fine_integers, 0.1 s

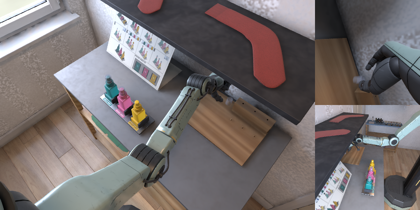R 801 243 84, 37 -36 -85, 80 60 10, 21, tips 19 28 149, 20 84 150, 8 53 90, -13 49 80. Base. Camera 237 -91 888, 30 46 -83, 83 -56 -1
80070,24269,8401,12010,23174,-2073,2136,1945,2803,14912,2000,8417,15001,837,5282,8963,-1333,4862,7995,0,0,0

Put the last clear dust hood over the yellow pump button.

82857,22801,7202,11733,23110,-2029,2068,1931,2816,14911,1985,8386,14999,833,5291,8983,-1332,4861,8004,-2,-2,1
